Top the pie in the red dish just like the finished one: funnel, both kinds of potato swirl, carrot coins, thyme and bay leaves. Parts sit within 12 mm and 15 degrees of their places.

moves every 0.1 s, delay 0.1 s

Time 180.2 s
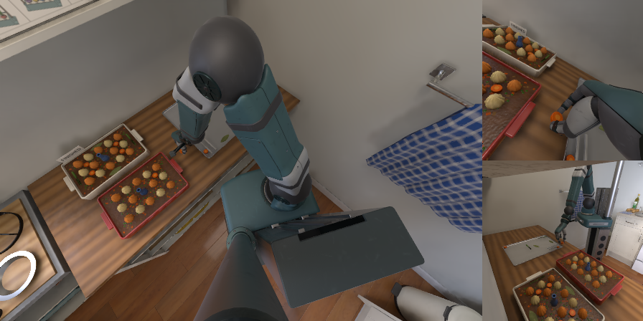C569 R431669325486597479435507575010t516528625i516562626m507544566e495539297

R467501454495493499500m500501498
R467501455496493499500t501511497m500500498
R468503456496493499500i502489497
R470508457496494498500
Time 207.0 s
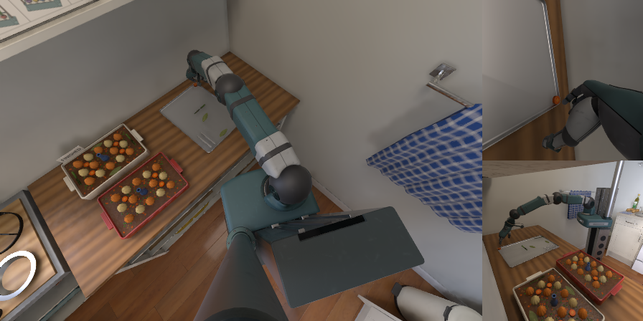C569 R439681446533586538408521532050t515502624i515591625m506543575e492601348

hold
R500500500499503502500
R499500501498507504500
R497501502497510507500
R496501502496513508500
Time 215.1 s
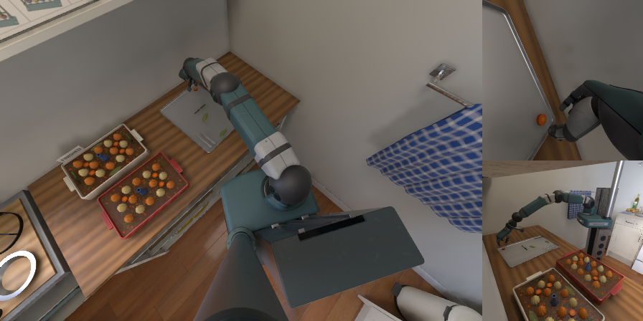C569 R427681442519592535413499549022t515521624i515572625m506543574e489597345

hold
hold
hold
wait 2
R502510502
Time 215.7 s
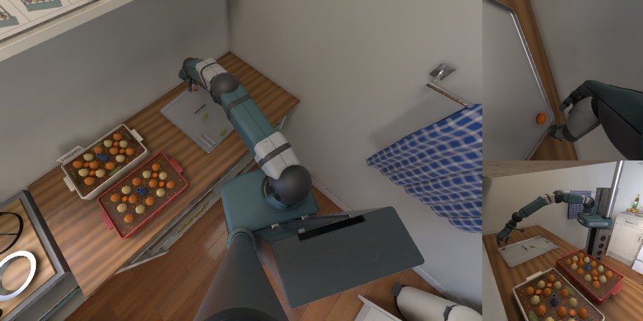C569 R427681443520591537411501546022t515521624i515572625m506543574e489598345

R503521504
R503525504500501500500
R502521502t500505500i500495500
R501516500
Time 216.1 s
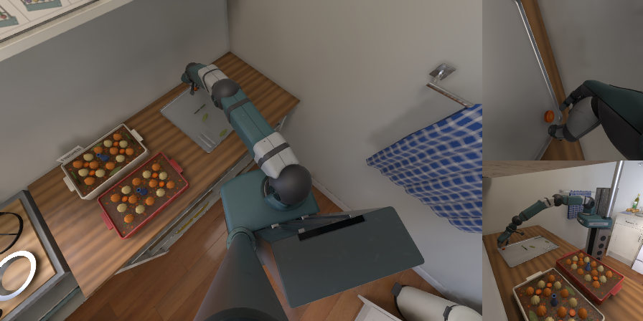C569 R428689444520591536412501547021t515521624i515572625m506543574e489604346

R500513499t500505500i500495500
R499508500t500504500i500495500
Rt500504500i500495500
R501502500500500500500t500504500i500495500
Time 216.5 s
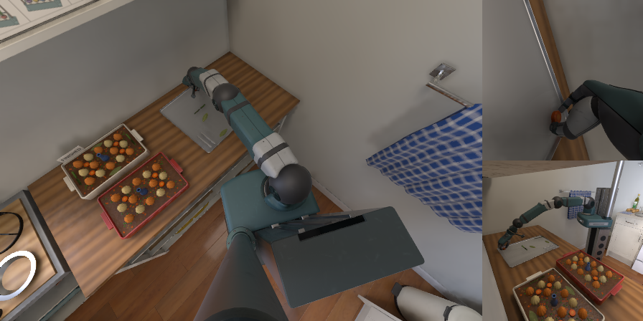C569 R428693444520591537412500547012t515527624i515565626m506543574e489609346

Rt500504500i500494500
Rt500502499i500496499
Rt500506498i501493497m500500498
Rt501510497i502489496m500500497
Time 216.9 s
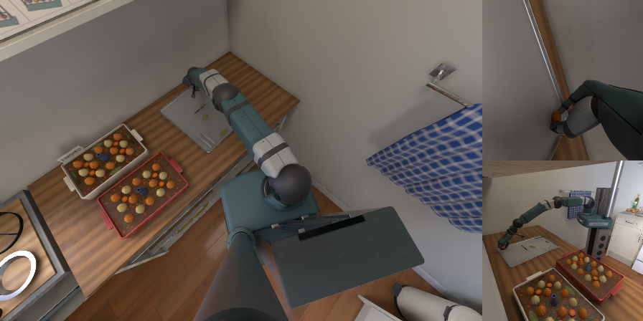C569 R428693444520591537412500547010t515528624i515563626m506543574e489608346

R501500499m500500497
R500491499m500500497
R500481500t501509498i501492498m500500497
R500477500t501505499i500496499m500500497
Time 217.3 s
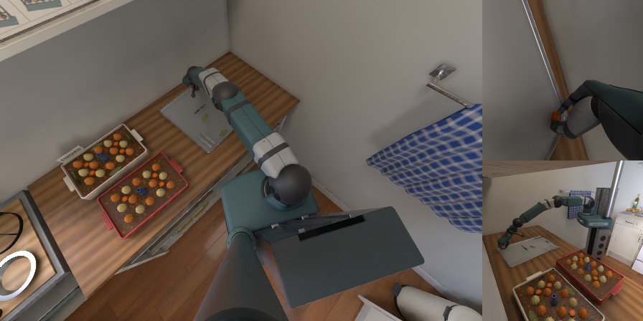C569 R428691444520591537412500547009t515529624i516562625m506544570e489607346

R500481500t501504499i500497499m500500497
R500489500m500500497
hold
hold
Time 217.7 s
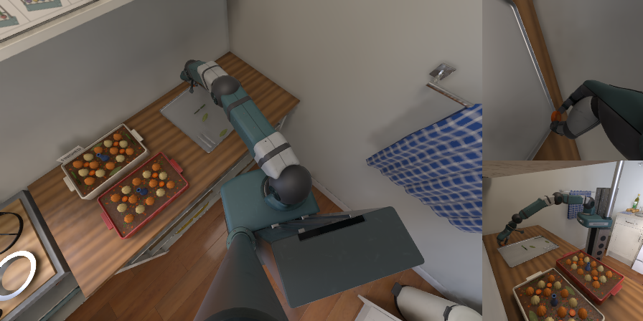C569 R428684444520591537412500547010t515529624i515563625m506544567e489601346

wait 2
R500489500
R500477498
R497466488500498500500
R493465476500497499500
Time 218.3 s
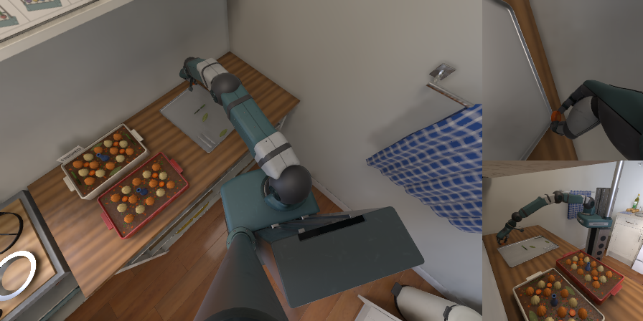C569 R428680444520591537412500547010t515529624i515563625m506544566e490597345

R489475462500495499500i501495499m500500501
R487489452499494499500t500506499i501494499m500501500
R486497448499494499500t500507498i501493498m500501499
R486500447499493499500t501508498i501492498m500501498
